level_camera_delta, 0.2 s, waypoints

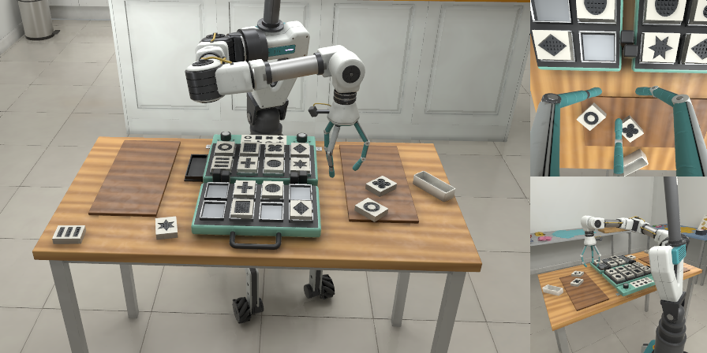R 209 870 1437, 0 100 0, 52 1 86, 75, tips 0 -44 199, 38 22 200, -38 22 199. Base. Camera 976, 0 53 85, 100 0 0

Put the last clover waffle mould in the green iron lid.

R559503513500518499504t500498500i502501500m498501500 B500500500
